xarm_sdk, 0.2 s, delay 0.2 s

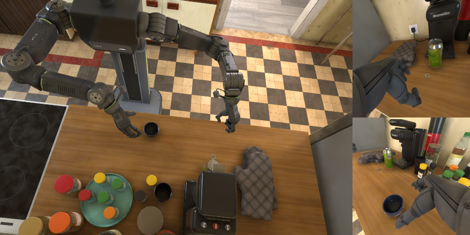R 472 179 119, -22 52 -82, 92 38 0, 81, tips 13 -10 103, 18 89 104, 3 90 105, -11 90 102, -24 88 86. L 445 544 130, 27 -32 -91, -76 -65 0, 23, tips 13 -15 91, 14 -64 92, 5 -37 62, -8 -34 56, -18 -33 50. Camera 826 325 962, -43 2 -90, -10 99 7
right.set_servo_cartesian([471.8, 179.1, 118.7, -179.9, -34.6, 112.5])
right.set_gripper_position(850)
right.move_thumb(12.6, -10.4, 103.3)
right.move_index(17.7, 89.0, 104.3)
right.move_middle(3.3, 89.6, 105.3)
right.move_ring(-10.5, 89.9, 102.2)
right.move_little(-23.6, 87.9, 85.7)
left.set_servo_cartesian([444.7, 544.2, 130.3, 179.8, -24.7, -49.3])
left.set_gripper_position(244)
left.move_thumb(13.1, -14.7, 90.8)
left.move_index(13.6, -64.0, 91.6)
left.move_middle(5.3, -36.8, 62.5)
left.move_ring(-8.4, -33.7, 55.7)
left.move_little(-17.9, -32.8, 50.3)

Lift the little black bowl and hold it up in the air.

right.set_servo_cartesian([472.0, 185.9, 109.6, -179.9, -34.6, 112.5])
right.move_thumb(12.5, -10.3, 103.3)
left.set_servo_cartesian([444.4, 543.9, 130.3, 179.8, -24.7, -49.4])
left.set_gripper_position(242)
left.move_thumb(13.1, -14.6, 90.8)
left.move_index(13.6, -64.1, 91.7)
left.move_middle(5.3, -36.8, 62.6)
left.move_ring(-8.4, -33.7, 56.0)
left.move_little(-17.6, -32.8, 50.7)
